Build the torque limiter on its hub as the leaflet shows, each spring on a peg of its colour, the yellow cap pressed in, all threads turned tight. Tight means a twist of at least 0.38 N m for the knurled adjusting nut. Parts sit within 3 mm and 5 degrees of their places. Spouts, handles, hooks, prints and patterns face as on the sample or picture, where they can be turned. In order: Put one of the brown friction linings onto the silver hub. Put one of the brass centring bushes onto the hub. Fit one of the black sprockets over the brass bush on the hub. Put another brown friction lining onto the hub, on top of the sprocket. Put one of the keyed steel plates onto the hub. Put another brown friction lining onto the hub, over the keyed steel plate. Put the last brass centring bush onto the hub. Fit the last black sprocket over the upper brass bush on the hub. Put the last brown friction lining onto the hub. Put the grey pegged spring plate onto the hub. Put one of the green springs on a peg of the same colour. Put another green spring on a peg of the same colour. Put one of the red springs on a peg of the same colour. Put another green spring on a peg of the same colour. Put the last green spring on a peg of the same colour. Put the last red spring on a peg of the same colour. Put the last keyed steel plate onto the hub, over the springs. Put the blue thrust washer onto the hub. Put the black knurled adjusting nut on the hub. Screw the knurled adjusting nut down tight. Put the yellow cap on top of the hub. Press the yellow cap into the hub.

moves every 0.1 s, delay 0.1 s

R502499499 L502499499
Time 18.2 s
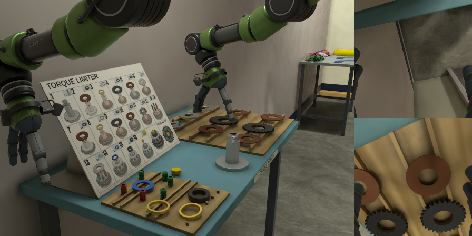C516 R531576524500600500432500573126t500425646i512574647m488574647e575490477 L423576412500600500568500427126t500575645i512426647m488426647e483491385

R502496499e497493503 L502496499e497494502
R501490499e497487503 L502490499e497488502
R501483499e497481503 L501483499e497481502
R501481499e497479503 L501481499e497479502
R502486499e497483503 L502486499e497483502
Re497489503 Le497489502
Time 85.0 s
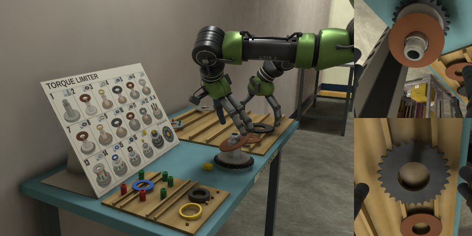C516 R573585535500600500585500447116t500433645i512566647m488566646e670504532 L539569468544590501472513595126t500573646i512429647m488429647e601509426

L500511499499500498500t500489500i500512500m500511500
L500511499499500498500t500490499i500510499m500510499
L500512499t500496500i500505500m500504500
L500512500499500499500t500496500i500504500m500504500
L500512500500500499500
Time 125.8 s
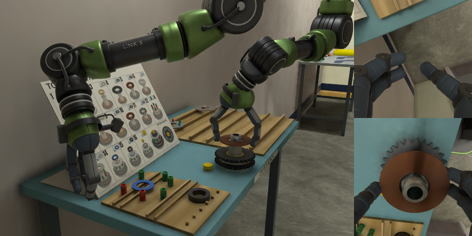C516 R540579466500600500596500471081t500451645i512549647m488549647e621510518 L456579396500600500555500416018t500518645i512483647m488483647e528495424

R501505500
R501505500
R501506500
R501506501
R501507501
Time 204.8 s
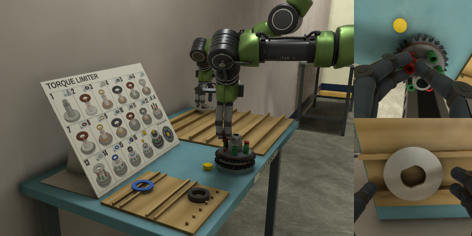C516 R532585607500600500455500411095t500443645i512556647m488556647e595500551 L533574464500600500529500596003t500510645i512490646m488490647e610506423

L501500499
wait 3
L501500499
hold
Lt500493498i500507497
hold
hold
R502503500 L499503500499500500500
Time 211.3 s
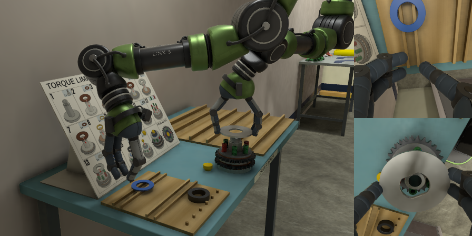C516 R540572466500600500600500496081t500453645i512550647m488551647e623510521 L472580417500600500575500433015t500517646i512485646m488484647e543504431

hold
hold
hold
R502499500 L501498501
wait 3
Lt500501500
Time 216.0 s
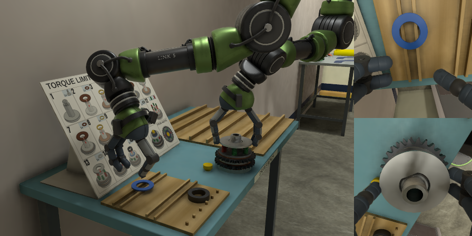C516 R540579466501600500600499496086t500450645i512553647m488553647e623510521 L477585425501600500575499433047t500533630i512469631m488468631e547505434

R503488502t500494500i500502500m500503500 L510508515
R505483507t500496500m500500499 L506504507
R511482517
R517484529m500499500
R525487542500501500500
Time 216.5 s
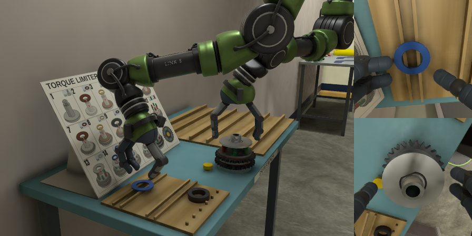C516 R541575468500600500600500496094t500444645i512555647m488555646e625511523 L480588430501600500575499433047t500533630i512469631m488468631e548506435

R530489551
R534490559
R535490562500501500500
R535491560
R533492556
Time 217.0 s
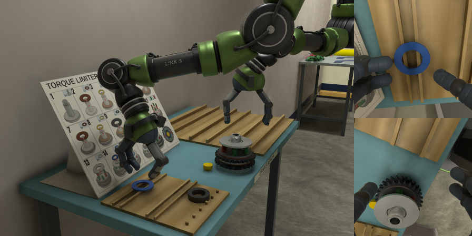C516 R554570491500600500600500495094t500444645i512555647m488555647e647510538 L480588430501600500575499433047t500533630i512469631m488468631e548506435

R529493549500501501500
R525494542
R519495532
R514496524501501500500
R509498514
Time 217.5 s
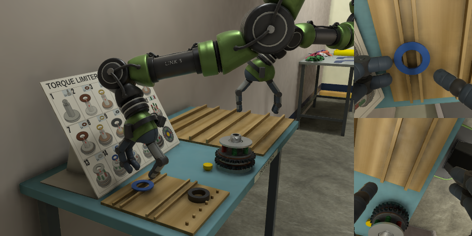C516 R565567509499600499600500494094t500444645i512555647m488555647e663505542 L480588430501600500575499433047t500533630i512469631m488468631e548506435

R505499507
hold
hold
hold
Rt500509500i500493500m500492500 L502503501
Rt500513500i500489500m500489500 L502508502501500501500
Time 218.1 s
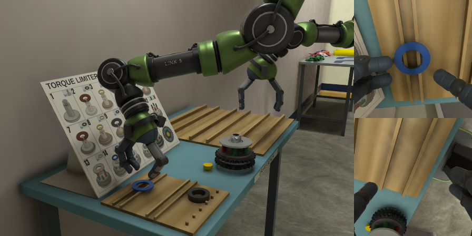C516 R567567512500600500600500493094t500444645i512555647m488555647e665505542 L480588430501600500575499433047t500533630i512469631m488468631e548506435

Rt500512500i500489500m500489500 L502513502
Rt500512500i500489500m500489500 L501515501
Rt500505500i500489500m500489500 L501514500
Rt500505500i500496500m500495500 L501512500
Rt500503500i500495500m500495500
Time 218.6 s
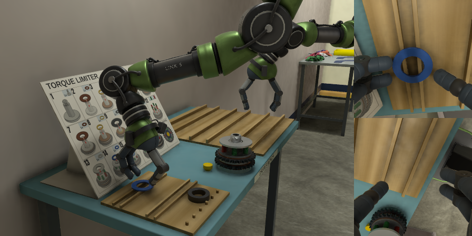C516 R567567512500600500600500493064t500460645i512541647m488540647e665505542 L480593431500600501575500433047t500533630i512469631m488468631e547505435

Rt500505500
Rt500502500
Rt500506499i500495499m500495499
Rt500499500i500499500m500499500
Rt500499500
Rm500502500 L501500500t500492500i500509500m500509500
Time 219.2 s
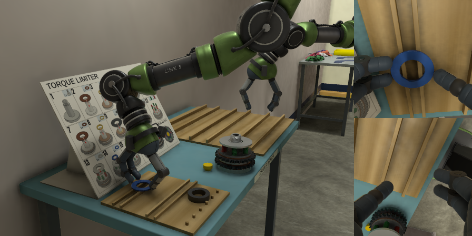C516 R567567512500600500600500493052t500465645i512534647m488534646e665505542 L480595431500600501575500433047t500533630i512469631m488468631e546505435

Ri500501500 Lt500488500i500512500m500512500
Lt500488500i500512500m500512500
L501501500t500498499i500501499m500501499
Lt500496496i500502497m500502497
Lt500495496
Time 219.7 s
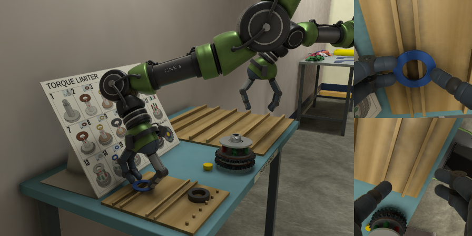C516 R567567512500600500600500493055t500464645i512536647m488536646e665505542 L480595431500600501575500433039t500529631i512473632m488473632e546505435

Lt500493497i500505498m500505498
L501499500
L501495500500502500500
L501490500500505500500
L505483503500510500500
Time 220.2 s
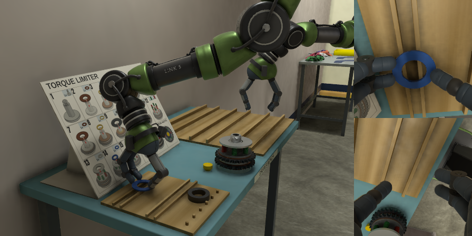C516 R567567512500600500600500493055t500464645i512536647m488536646e665505542 L480594431500600501573500432039t500529629i512473631m488472631e546505435

L513478508500515500500
L526477515500521500500
L537477522500526500500
L548479529500532501500
L555479534500536501500
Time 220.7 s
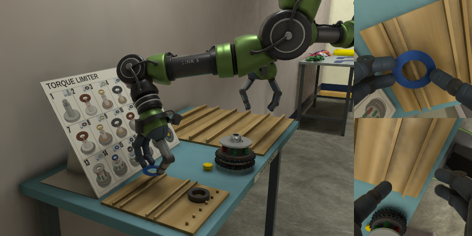C516 R567567512500600500600500493055t500464645i512536647m488536646e665505542 L490586437500600501550500413039t500529630i512473631m488472631e564510435

L561479537500539500500
L563479538500541500500
L563479539500541500500
L563479539500542500500
L562480537500540500500
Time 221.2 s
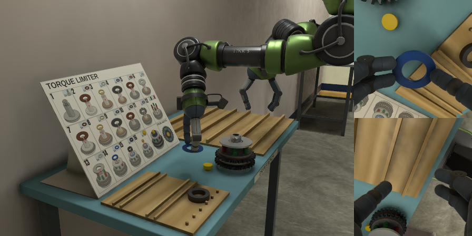C516 R567567512500600500600500493055t500464645i512536647m488536646e665505542 L516577452500600500495500400039t500529630i512473631m488472631e590510426

L558481535500538500500
L552485532501534499500
L545490528501530499500
L536497522501524499500
L525505516501519499500
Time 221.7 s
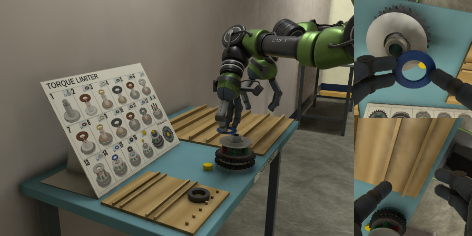C516 R567567512500600500600500493055t500464645i512536647m488536646e665505542 L535571463499600499452499412039t500529630i512473631m488472631e596508412

L515508510501512499500
L508507505
hold
L501501501500501500500
L501500500
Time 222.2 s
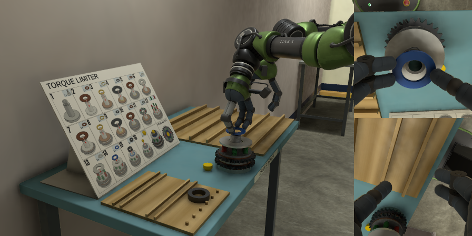C516 R567567512500600500600500493055t500464645i512536647m488536646e665505542 L541573467500600500440500420039t500529630i512473631m488472631e595507407

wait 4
L500500500
hold
L499500500
hold
L500500499
hold
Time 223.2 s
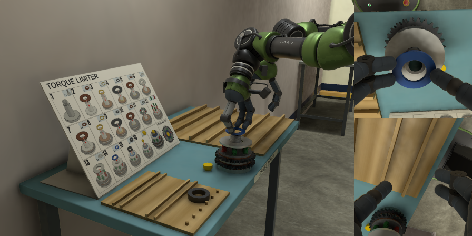C516 R567567512500600500600500493055t500464645i512536647m488536646e665505542 L541574467500600500440500420039t500529630i512473631m488472631e595507407

hold
L501501499
L501503498
L501505498
L501505498
L501506499
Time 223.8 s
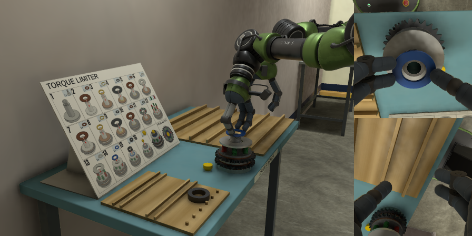C516 R567567512500600500600500493055t500464645i512536647m488536646e665505542 L541575466500600500440500420039t500529630i512473631m488472631e595507407

L501507500
L501508500
L500509500
L500508500
L500507500
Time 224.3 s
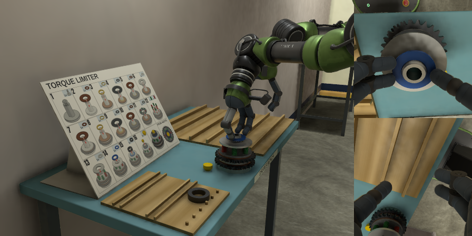C516 R567567512500600500600500493055t500464645i512536647m488536646e665505542 L541578466500600500440500420039t500529630i512473631m488472631e595507408

L501505500
hold
hold
hold
L500500499t500495499i500504499m500504499
L500501499t500498500i500501500m500501500
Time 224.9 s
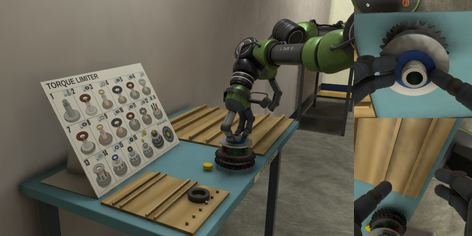C516 R567567512500600500600500493055t500464645i512536647m488536646e665505542 L541580466500600500440500420039t500529630i512473631m488472631e594507408

Lt500501500i500499500m500499500
Lt500503500i500498500m500498500
L500498500t500504500i500496500m500496500
L500494500t500505502i500495500m500496501
L500486500t500504501i500496501
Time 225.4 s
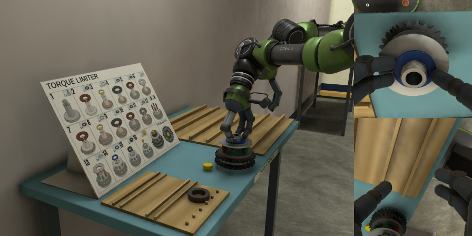C516 R567567512500600500600500493055t500464645i512536647m488536646e665505542 L541580466500600500440500420042t500530629i512471631m488470631e594507408

L499479497500499500500i500498500m500498500
L493478486500498500500t500501500
L485482471500496500500
L475495455500495500500
L468507443500494500500
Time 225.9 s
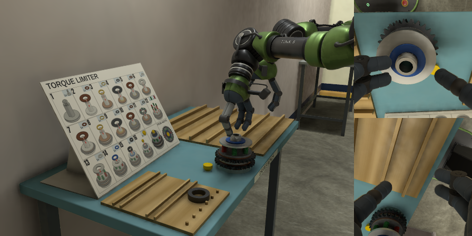C516 R567567512500600500600500493055t500464645i512536647m488536646e665505542 L538572461500600500442500418050t500534631i512468631m488467632e600506407

L464517436500494500500
L462521432500494501500
L463523432500494501500
L465523435499494501500
L469523444499494501500
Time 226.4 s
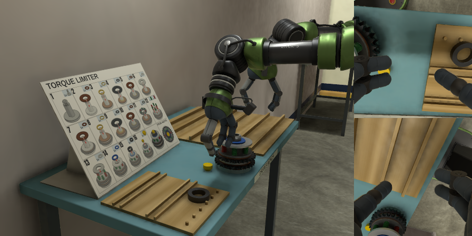C516 R567567512500600500600500493055t500464645i512536647m488536646e665505542 L522579435501600501449502414050t500534631i512468631m488467632e610506423

L474523453499495501500
L481523467499496501500
L488521479
L495515490
hold
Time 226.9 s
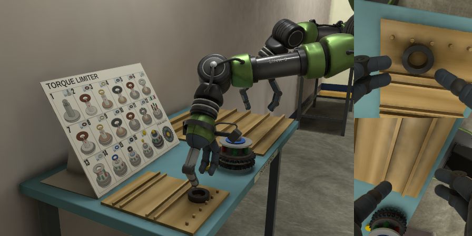C516 R567567512500600500600500493055t500464645i512536647m488536646e665505542 L513589420501600501455501411050t500534631i512468631m488467632e603508431

hold
hold
hold
L500504500500500501500t500501502i500499502m500499502
L500509500
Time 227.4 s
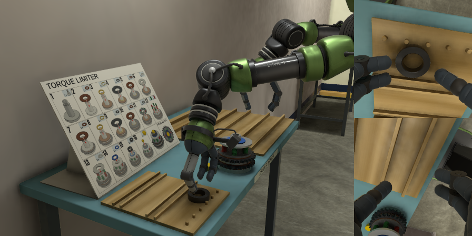C516 R567567512500600500600500493055t500464645i512536647m488536646e665505542 L513590419500600500455500411050t500534631i512467632m488467632e603508431

L500514500t500501501
L500515500500499501500
L500514500
L500512500
hold
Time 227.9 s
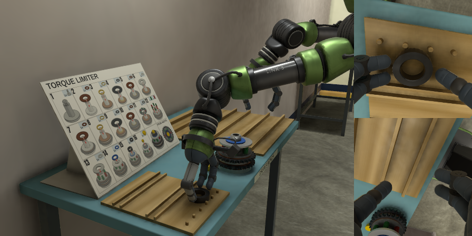C516 R567567512500600500600500493055t500464645i512536647m488536646e665505542 L512595419499600500455500411052t500535632i512466633m488466633e602509431

hold
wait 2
Lt500496497i500504497m500504497
L500501499t500488497i500511497m500512497
Lt500497499i500501499m500502499
Lt500496498i500502499m500502499
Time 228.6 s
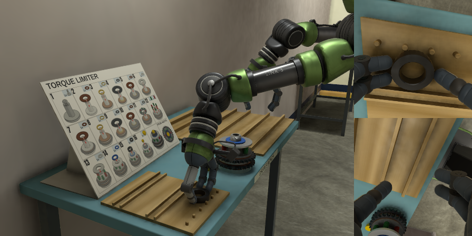C516 R567567512500600500600500493055t500464645i512536647m488536646e665505542 L512597419499600500455500410042t500530630i512471631m488471631e601509431

L501500500t500494497i500504499m500503499
L501499500i500505498m500505498
L501493500t500490496i500508497m500508497
L502487502
L505480508i500508497
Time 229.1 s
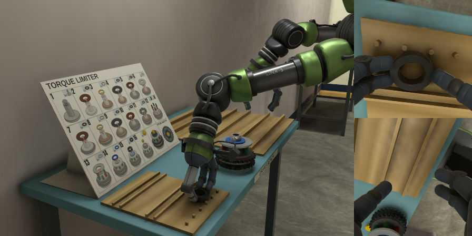C516 R567567512500600500600500493055t500464645i512536647m488536646e665505542 L512595419499600500456500410041t500529629i512471631m488471631e601509431

L510476516
L517474527
L522474537
L527473547
L531473554
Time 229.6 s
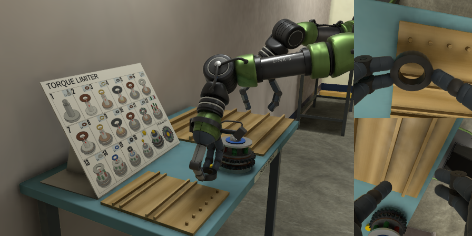C516 R567567512500600500600500493055t500464645i512536647m488536646e665505542 L518586429499600500455499410041t500529629i512471631m488471631e607507427

L534473558500500499500
L534473559
L533475557
L531477553
L527482547
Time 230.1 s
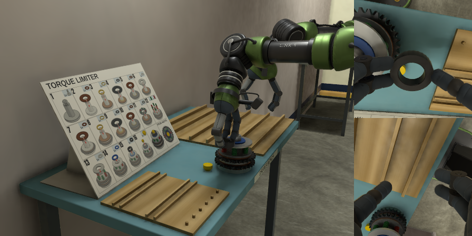C516 R567567512500600500600500493055t500464645i512536647m488536646e665505542 L532576452498600499455499411041t500529629i512471631m488471631e605506412

L523487540
L517497530
L512504520
L507506510
hold
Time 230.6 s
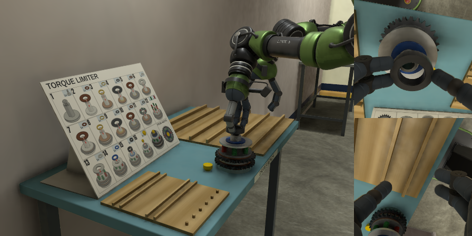C516 R567567512500600500600500493055t500464645i512536647m488536646e665505542 L540573465499600499455499411041t500529629i512471631m488471631e595507409

L501501502501500499500
hold
hold
L501499500
L500500500
L500501500
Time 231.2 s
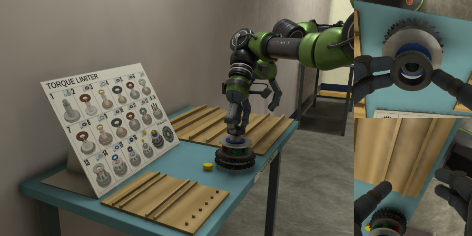C516 R567567512500600500600500493055t500464645i512536647m488536646e665505542 L540574466500600500455500411041t500529629i512471631m488471631e595507410

L500503500
L500504500
L500506500
L500507500
L500507500
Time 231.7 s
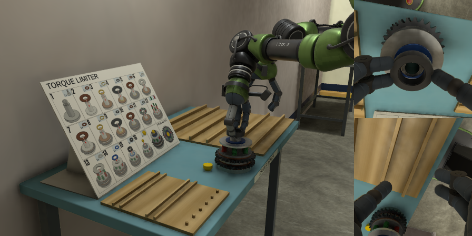C516 R567567512500600500600500493055t500464645i512536647m488536646e665505542 L540576466500600500455500411041t500529629i512471631m488471631e594508410

L501507500
L501505500500504500500
L500503500500510500500
L500501500500523500500
L500501500500538500500
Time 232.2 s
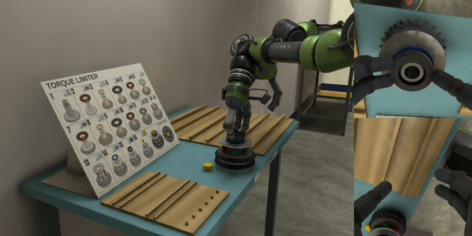C516 R567567512500600500600500493055t500464645i512536647m488536646e665505542 L540578466500600500447500415041t500529629i512471630m488471630e595507409

L500502500500551500500
L501501500500558500500
L501501500500561501500
L501501500500562501500
L501501500500561501500
